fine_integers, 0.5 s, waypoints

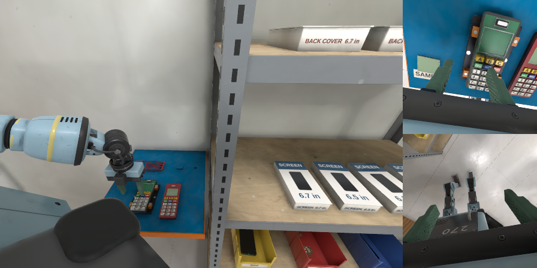R 264 -141 358, 0 0 -100, 0 -100 0, 110. L 301 501 60, 0 -1 -100, 59 -81 1, 57. Base. Head 39 32. Camera 153 57 546, 66 54 -52, 63 -78 0
26377,-14064,35758,31368,9,-65,11000,30086,50133,5964,29790,9728,4,5675,0,0,0,6807,5504

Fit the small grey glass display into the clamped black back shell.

26359,-14061,35765,31369,9,-64,11000,22651,54486,3032,29846,9541,-3,5675,9,-7,-1,6803,5504
